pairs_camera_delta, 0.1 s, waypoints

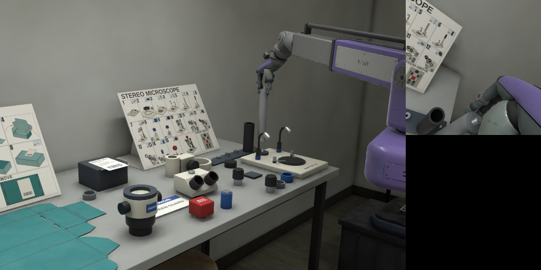R 243 -178 1815, -2 97 24, -50 -22 84, 24, tips 14 25 122, 24 64 123, 6 65 123, -8 29 65, -17 31 57. Base. Camera 530, 3 -97 -24

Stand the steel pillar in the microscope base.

position x=+0 y=+13 z=-56 rotation rx=-0.5 ry=-1.8 rz=-0.4 grip=-15 thumb thumb_x=+4 thumb_y=+29 thumb_z=-11 index index_x=-2 index_y=-16 index_z=-4 middle middle_x=+0 middle_y=-14 middle_z=-6 ring ring_x=+0 ring_y=+0 ring_z=-1 little little_x=+1 little_y=+0 little_z=+0 | base forward=+1 left=+0 turn_left=+0.0
